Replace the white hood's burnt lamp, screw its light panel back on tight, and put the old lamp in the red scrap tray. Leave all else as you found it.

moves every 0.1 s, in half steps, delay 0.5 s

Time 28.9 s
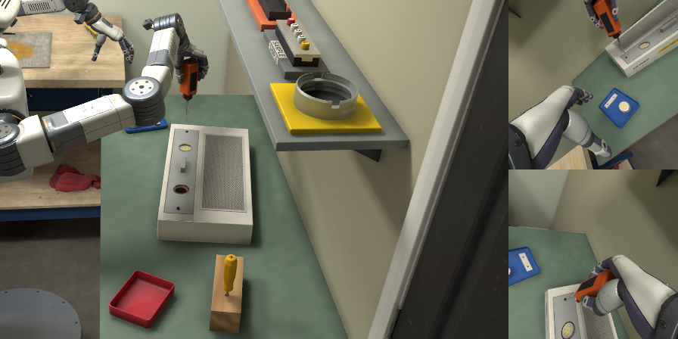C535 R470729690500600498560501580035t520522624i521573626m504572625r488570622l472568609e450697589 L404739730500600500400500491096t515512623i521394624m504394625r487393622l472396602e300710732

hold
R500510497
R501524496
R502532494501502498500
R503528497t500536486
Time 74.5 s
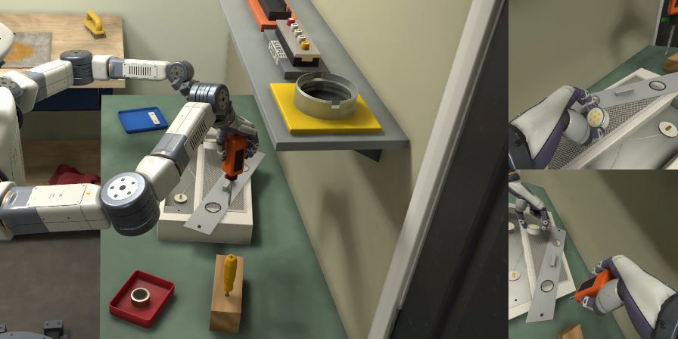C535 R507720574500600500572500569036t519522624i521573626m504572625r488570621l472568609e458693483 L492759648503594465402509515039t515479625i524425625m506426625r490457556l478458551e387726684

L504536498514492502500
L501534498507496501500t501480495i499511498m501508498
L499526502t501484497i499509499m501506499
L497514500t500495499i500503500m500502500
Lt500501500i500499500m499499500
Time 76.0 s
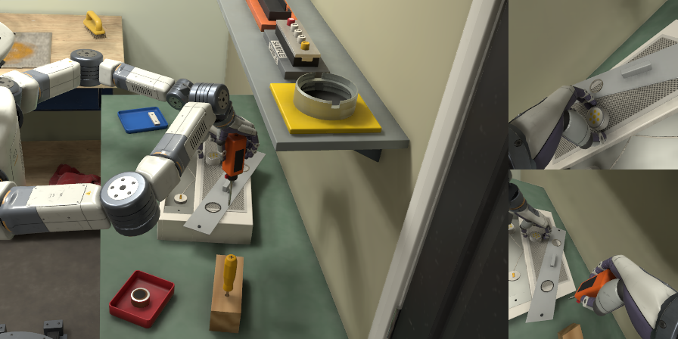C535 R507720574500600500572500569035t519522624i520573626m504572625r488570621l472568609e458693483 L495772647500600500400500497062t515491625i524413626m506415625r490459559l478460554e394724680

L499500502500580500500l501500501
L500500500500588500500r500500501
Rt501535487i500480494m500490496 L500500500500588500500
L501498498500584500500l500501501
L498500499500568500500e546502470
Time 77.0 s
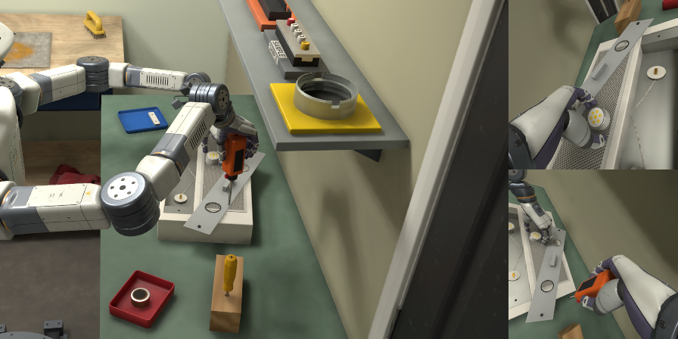C535 R507720574500600500572500569035t519522624i520573625m504572625r488570621l472568609e458693483 L496772648500600500432500573062t515492625i524414626m507414625r490460566l479461559e401727676

Rt500537485i499478494 Lt500497499i500503499
Lt502480495i499510497m499510497r500500498l501499498
Rt500536486 Lt504466489i498516495m499515494r500500497
Lt503466489i498516496l501500497
Lt503468490i498518496m500516495r500500497l501500497
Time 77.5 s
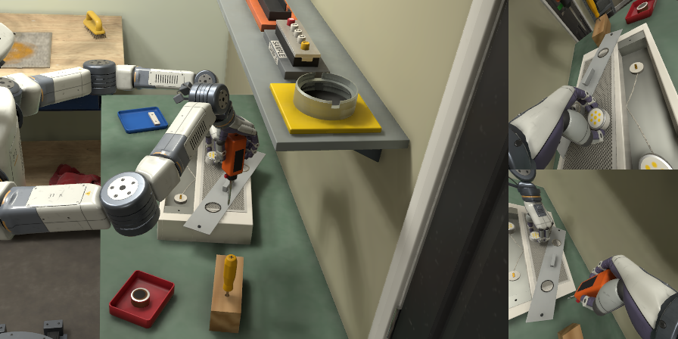C535 R507720574500600500572500569035t520522624i521573626m504572625r487570622l472568609e458693483 L495772648500600500450500587042t515482625i524425626m507425625r490460566l478461560e405727673

Lt502471492i498517497m500515496r500500497
Lt502474493i498515497m500513496r500500497l500500498
Lt502478495i498513498m499511497r500500497l500500498
Lt501483496i498510498m500509497l500500498
L500494500t501489498i499507499m500506499r500499497l500499498
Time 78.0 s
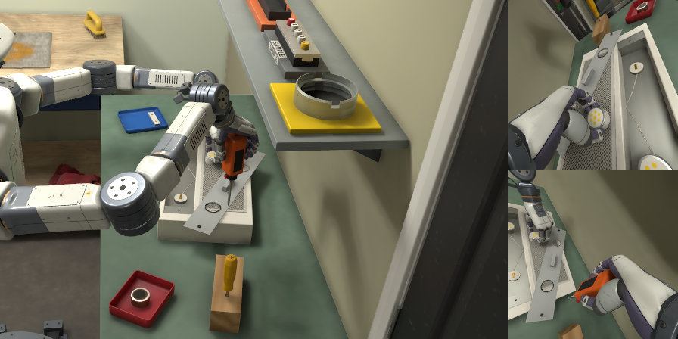C535 R507720574500600500572500569035t520523624i520574626m504572625r487570622l472568609e458693483 L495772647500600500450500587038t515480624i524426625m506428625r490460564l479461557e405727673

L500478500t501491499i499506499m500505499l500499498
L493464489t501490499r500499498
L480460465t501485497i499508498m500506498r500499498l500499499
L463468438t501483497m500507498
Rt499535487i500479494m500489496 L449480414i499509499r500499499l500499499
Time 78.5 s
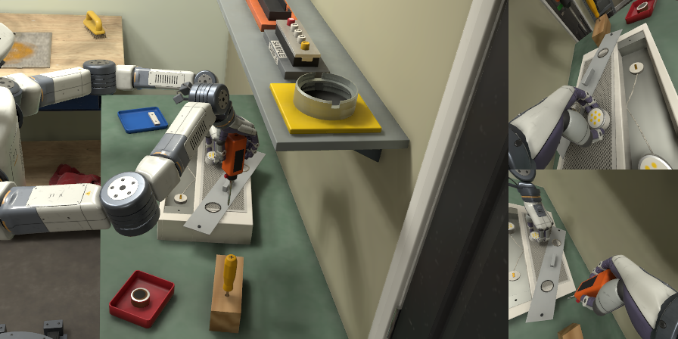C535 R507720574500600500572500569035t520523624i520574626m504572625r487570622l472568609e458693483 L495772647500600500450500587038t515481624i524426626m506428625r490460559l479461554e405727673

L442492400t502481496i499510498m500508497r499498499e467496522
L438498394e472494518
L438498396t501482496
L441498399497500500500i498509498
L449504414
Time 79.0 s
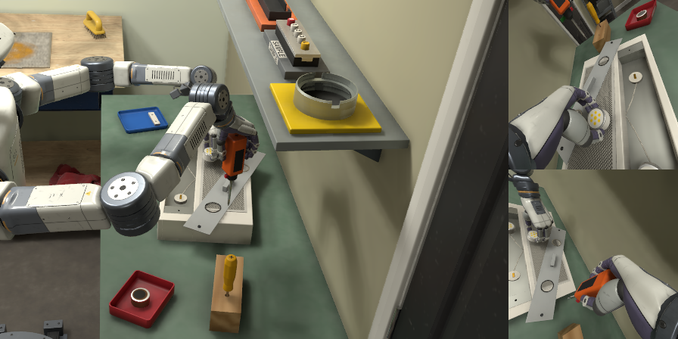C535 R507720574500600500572500569035t520523624i520574626m504572625r487570622l472568609e458693483 L493766643500600501450500587039t515482624i524427625m506428625r490459557l478459551e403725675

L468516445t502480496i498510498m500508498
L483524473
L496518492m500509498
L498508499
L500500500
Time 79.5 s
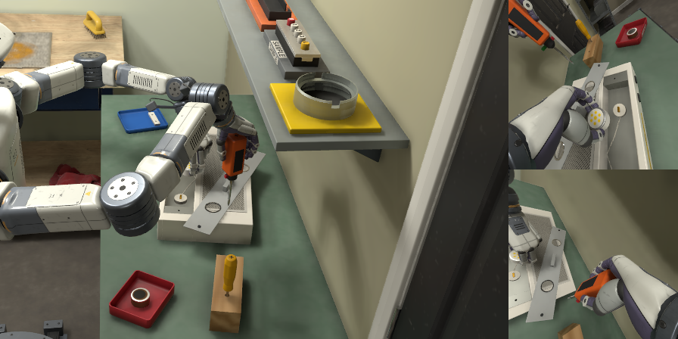C535 R507720573500600500572500569035t520522624i520574625m503572625r487570622l472568609e458693483 L478764617501600501450500587039t515481624i524427625m506428625r489457556l478458551e397724678

Rt498536486i501478494r501494498
Lt501482496m500508497
hold
hold
L500512500
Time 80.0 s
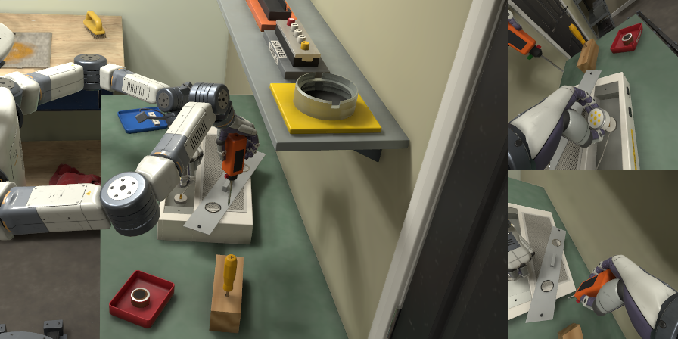C535 R507720574500600500572500569035t520522624i520574625m503572625r487570622l472568609e458693483 L474767609500600500450500587039t515481624i524427625m506428625r489457556l478458551e397726678

L500526500501502498500t502480496
L503540500503502497500
L503544500503504497500
L503538500
L502528501
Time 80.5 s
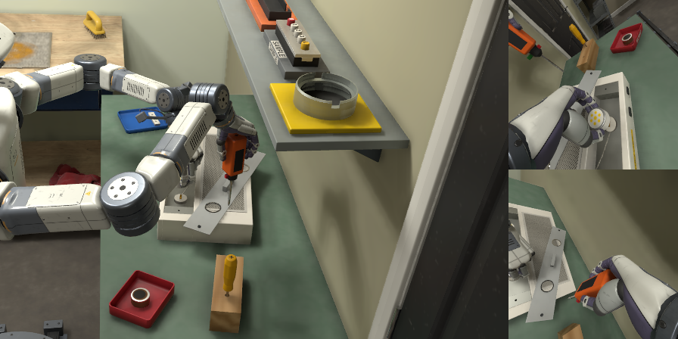C535 R507720574500600500572500569035t519522624i521573626m503572625r488570621l472568609e458693483 L474767609500600500450500587039t515482624i524427625m506428625r489457556l478458551e397726678

L500516500
L500514500
L500512500e500498500
L500512500
hold
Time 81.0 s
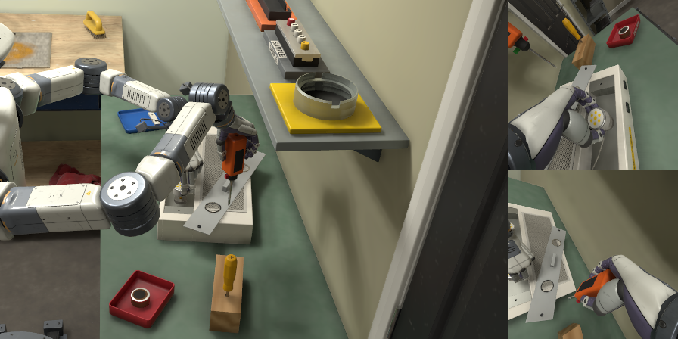C535 R507720574500600500572500569035t519522624i521573626m503572625r488570621l472568609e458693483 L474776609502600501452500588039t515481624i524427625m506428625r489457556l478458551e397730678

hold
hold
L500506500
L500510500
L500516500
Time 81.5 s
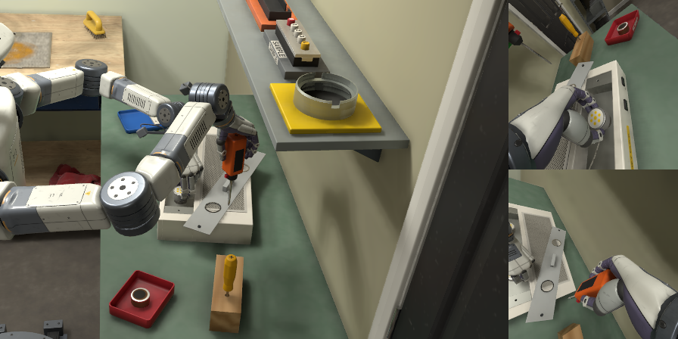C535 R507719574500600500572500569035t519522624i521573626m503572625r488570621l472568609e458693483 L475779609502600501452500588039t515481624i524427625m506428625r489457556l478458551e397730677

L500520500t501479496m500508498
L499524502
L499526502t501478495i499511498m500509498
Rt499535487i500479495r500495499 L499526502t502478495
Lm500510497
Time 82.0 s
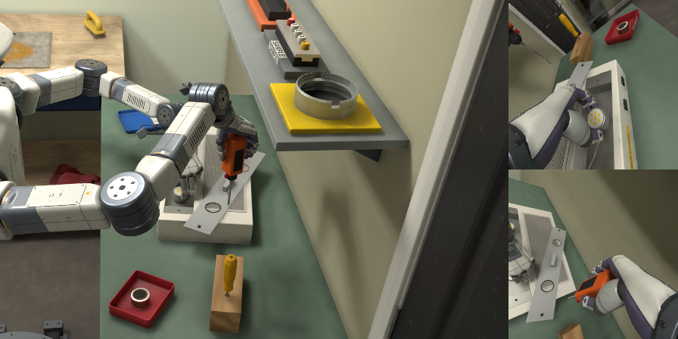C535 R507719573500600500572500569035t519522624i521573626m503572625r488570621l472568609e458693483 L475780609502600501452500588039t515482624i524427625m506429625r489457556l478458551e397731677

L499526502t502476495i499512498
Lt502475494m499511497
Lt502474494i498513498
L499522502
L499518502i498512497
Rt499534488m501490497 L499512502
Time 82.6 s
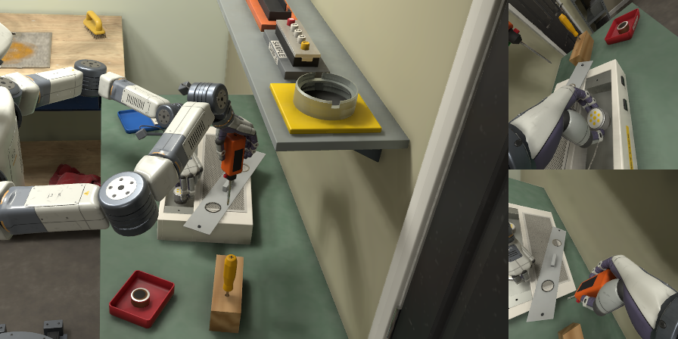C535 R506719573500600500572500569035t519522624i521574626m504572625r487570622l472568609e458693483 L475780609503600501452501587038t515482624i524428625m506429624r489457556l478458551e397731677

L499506502t503476494m500510497
Ri499480495 L499502502
L499496502
L499494502t502477495i499511498
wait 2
Lt502479496m500509498
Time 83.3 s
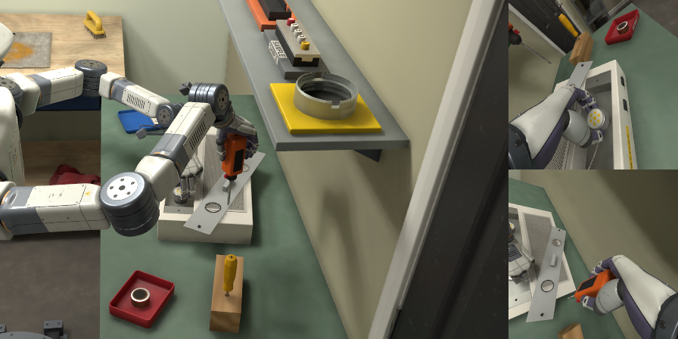C535 R507720573500600500572500569035t519522624i521573626m504572625r487570622l472568609e458693483 L475780609502600501452500588038t514482624i524428625m505429625r489457556l478458551e397731677

Lt502480496i499510498
hold
Lt501481496m500508497
L500500500t501483497i499509498
L500504500
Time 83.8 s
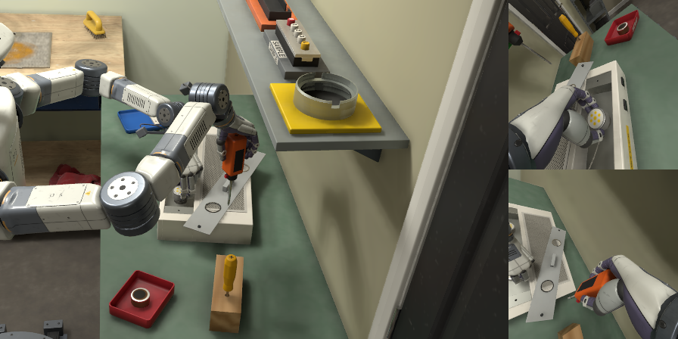C535 R507719573500600500572500569035t519522624i520574626m504572625r487570622l472568609e458693483 L474779609502600501452500588038t514482624i524427625m505429625r489457556l478458551e397731678

L500510500
L500514500t501482497
L500514500t501481496
L500518500t502479496i498509499m500508498
L500524500t502478495i498510498m500509497
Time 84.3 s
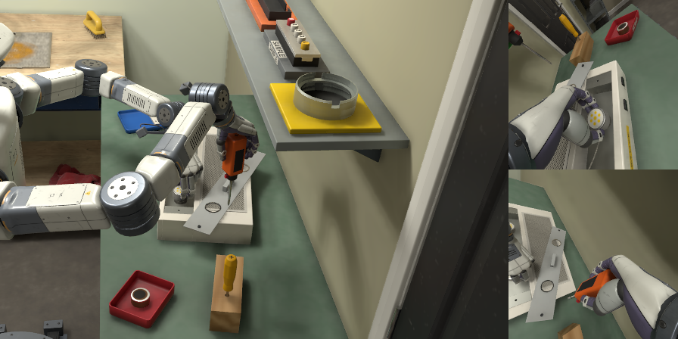C535 R507719574500600500572500569035t519522624i520574626m504572625r487570622l472568609e458693483 L474779609502600501452500588039t514482624i524427625m506429625r489457556l478458551e397731678

L499528502t502476495i498511498
L499532502
L499536502t503474494i499512497m500510497
L499540502t503473493
Lt503472493i499512497m500511497
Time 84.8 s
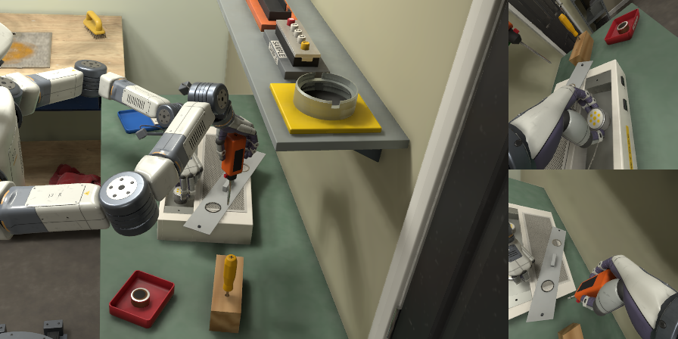C535 R507719573500600500572500569035t519522624i520574626m504572625r487570622l472568609e458693483 L475780609503600501452501588038t514482624i524428625m506429624r489457556l478458551e397731677

Lt504469492i498513497m500512497
Lt504467491i498514497
hold
L500536503
L500532503t504469492
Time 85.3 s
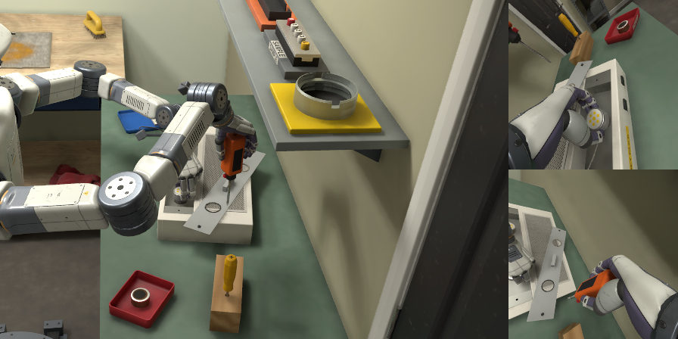C535 R506719573500600500572500569035t519522624i520574626m504572625r487570622l472568609e458693483 L475781609504600501451501587038t514483624i524429624m506430624r489457556l478458551e397732677

L500526503t503471493i498513498m500511497
L500518503t503472494i498512498
L500512503t503473494m500510498
L500504503t503474495i499512498
L499498502t502476495i499511498m500509498
L500496500t502478496
Lt502481496i498510498m500509497
Lt502483497i498509498m500508498
Lt501484497m500507498
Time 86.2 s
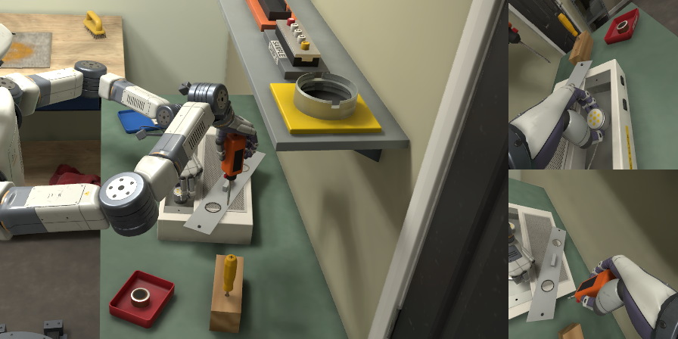C535 R507719573500600500572500569035t519522624i520574626m504572625r487570622l472568609e458693483 L475781609503600501452500588038t514482624i524428625m506430624r489457556l478458551e397732677

Li499508498
Lt501484497
hold
Lt502482497i499509499m500508498
L500496500t502481496i499510498m500509497
hold
Lt501482496m500508497
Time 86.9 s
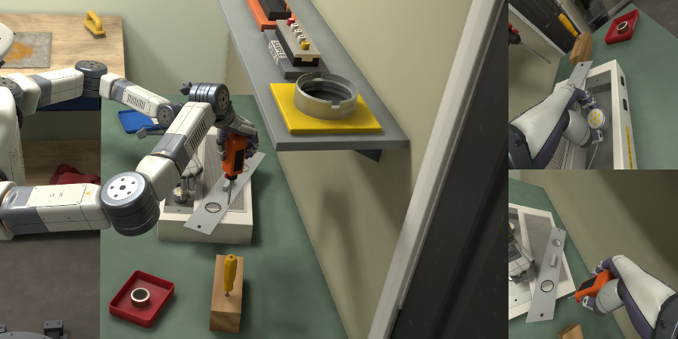C535 R507719573500600500572500569035t519522624i520574626m504572625r487570622l472568609e458693483 L475780609502600501452500588039t514482624i524427625m506429625r489457556l478458551e397732677

Rr501494498
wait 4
L499498502t501486498i499507499m500506498
L499500502t500495500i499502500m500502500
Lt500501500i500499500m500499500
Lt500503500i500497500m500497500
Lt500505500i500495500m500495500
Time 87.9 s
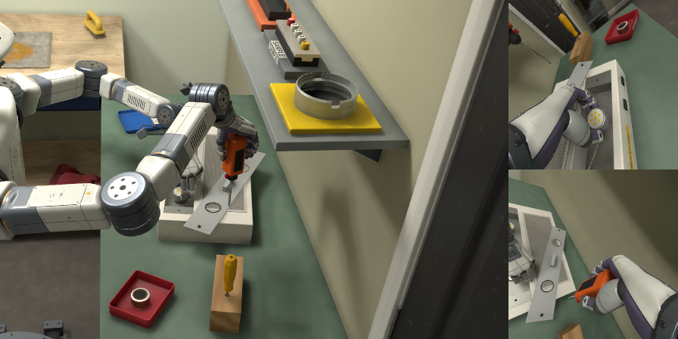C535 R507720574500600500572500569035t519522624i520574626m504572625r488570621l472568609e458693483 L475780609502600501452500588039t515482624i525428625m506429625r489457556l478458551e397731677

Lt500508500i500491500m500490500r500502504l501501504
Lt500504500i499493500m500492500l500501503
L498500499i499496500r500502507l501502506
L498498499m500499500r500500504l500500503
L498484499r500500504l500500503e500488503
L500468500t500499500l500500502e503480503
L503440500501498498500r500500502
L509424502500494500500t500494500i500505500m500506500r500501502l501501502
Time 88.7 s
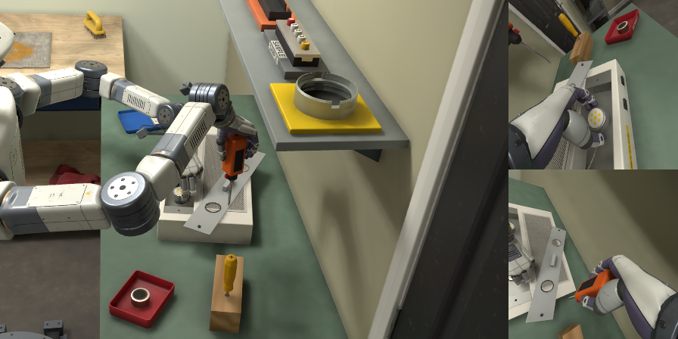C535 R507720574500600500572500569035t519522624i520574626m504572625r488570621l472568609e458693483 L475780610502600501452500588056t515490625i524418626m506419625r490458559l478459553e397731677

L529428506500484500500t500488500i500512500m500512500
L550450508499472502500t500488500i500512500m500512500
L565474510499464502500t501495499i500502499m500502499
L566486511499462502500t502483496i499508498m500508498r500500498l500500498
L568492512498460499500t500497499i500504499m500503499r501500500l501500500
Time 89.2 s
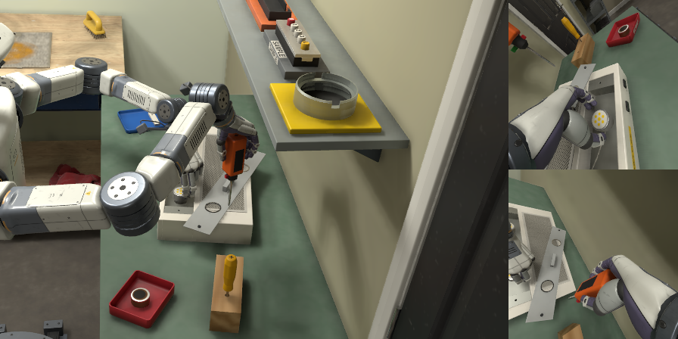C535 R507720574500600500572500569035t519522624i520574626m504572625r488570621l472568609e458693483 L475776609502600501452500588056t515489624i524417626m506418625r490459564l478460558e397728678

L568492512498460499500t501486496i499511498m500509498r500500498l501500499e529486480
L566492511500462500500t499506502i500497501m500498501r500500501l500500501
L566490511500462500500i500497501m500497502l500500501
L564492511500464500500
L556496510498466499500t500504501r500500501
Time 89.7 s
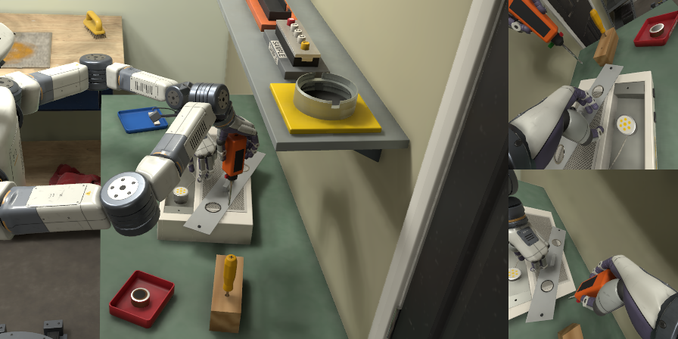C535 R507720574500600500572500569035t519522624i520574626m504572625r488570621l472568609e458693483 L486763611501600501433500575031t516475623i523428625m506429624r490460565l478461559e403724675

L538508508498478499500
L520518504500488500500
L506518502
L503508500500498500500
hold
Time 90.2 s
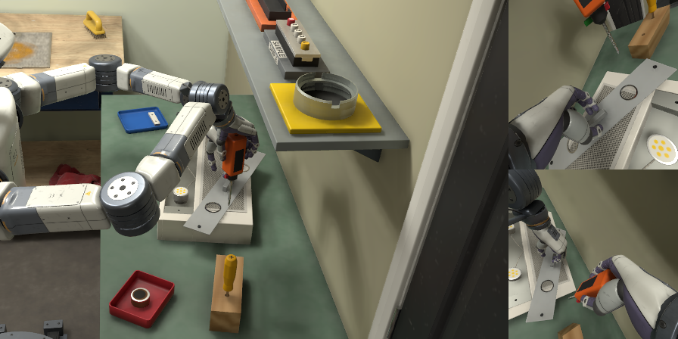C535 R507720573500600500572500569035t519522624i520574626m504572625r488570621l472568609e458693483 L503761614500600500413500549028t515474624i523431625m506431625r490460566l479461559e411721669

hold
hold
L497508500500496500500
L497520500500494500500t500498500m500501500
L499530502502494501500t500494499i500501500m500503499r500500499l500500499
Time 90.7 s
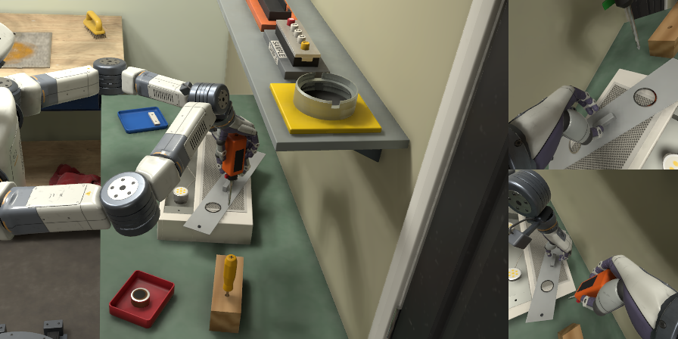C535 R507720574500600500572500569035t519522624i520574626m504572625r488570621l472568609e458693483 L508764616500600500408500539030t515476625i523431625m506431626r490460566l479461560e414722666

L500534500501496498500t500497500i501502500m500503500r500499500l501500500
L500530500t500495499i500501500m500502499r500500499
L498526499500498500500t500501500i500502500m500501500r500500501
L499514502
L500506500m500499500
hold
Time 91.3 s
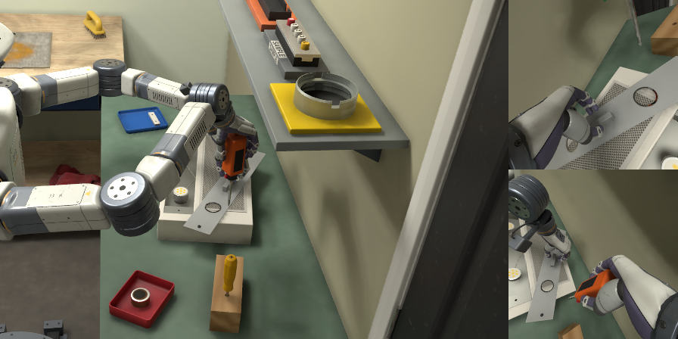C535 R507720574500600500572500569035t519522624i520574626m504572625r488570621l472568609e458693483 L508767616500600500407500536027t515474624i523431625m506432625r490460566l479461559e414723666

Lt500496500i500504500m500504500
hold
Lt500496500i500504500
Lt500496500i500504500m500504500
Li500504500m500504500
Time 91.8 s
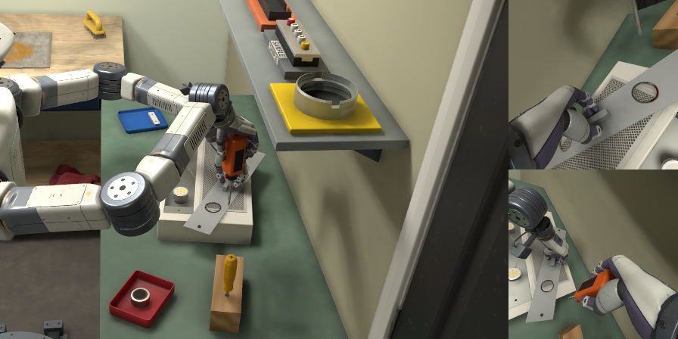C535 R507720573500600500572500569035t519522624i520574626m504572625r488570621l472568609e458693483 L508772616500600500406500535024t515473624i523434625m506434625r490460566l479461560e414726666

Lt500497500i500504500m500504500
Lt500501500i500501500m499500500
Lt500495498i500501499m500501499r500500499l500500499
Lt501490497i499503499m500503498r500500497l500500498
Lt501487496i499505498m500506497l500500497
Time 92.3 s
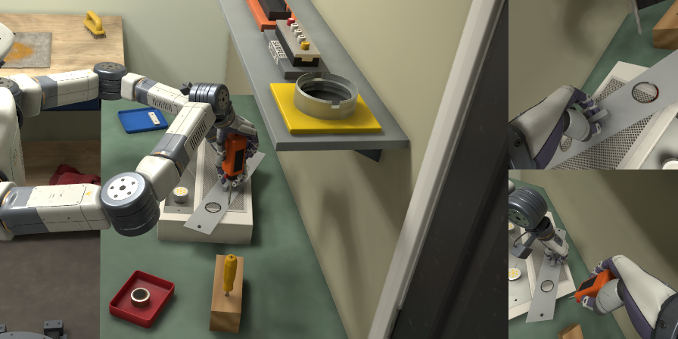C535 R507720574500600500572500569035t519522624i520574626m504572625r488570621l472568609e458693483 L508772616500600500406500535013t515467624i523439625m506439625r490460566l479461560e414726666

Lr500500497
Li499506498r500500497l501500497
Lr500500497
Lr500500497l501499498
Lr500500497l500500498
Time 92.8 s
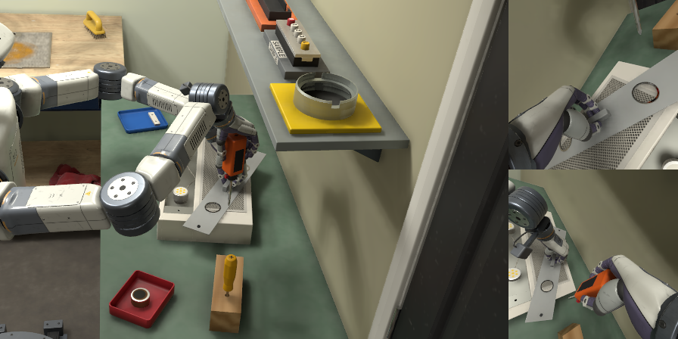C535 R507720574500600500572500569035t519522624i520574626m504572625r488570621l472568609e458693483 L508772616500600500406500535010t515466624i523441625m506440625r490460565l479461558e414726666

hold
L498492499r500499497l500500498e497490503
L498482499
L497472500
L496466502r499499499l500499499
L485468508502496504500
